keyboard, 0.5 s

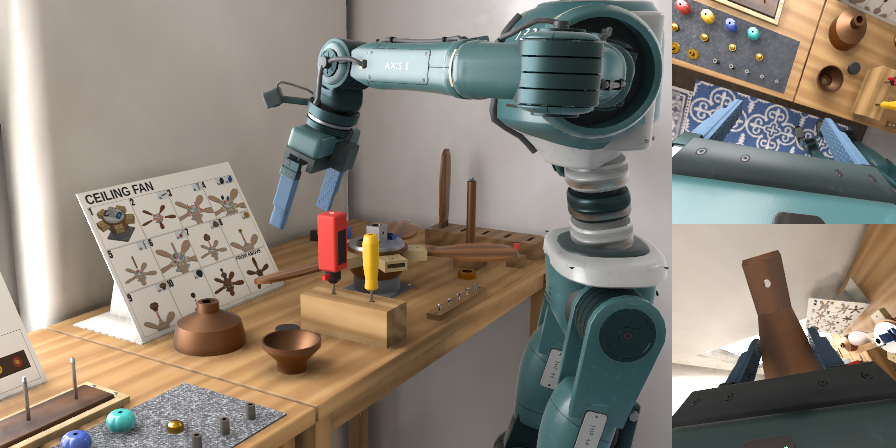R 236 120 2039, -98 14 -12, 15 99 -5, 64. L -48 256 1159, -30 94 17, 49 0 87, 110. Base. Camera 1358, 0 23 97, 100 1 0

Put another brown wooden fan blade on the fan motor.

R> a40 f18 s17 i28 q17 l1 x10
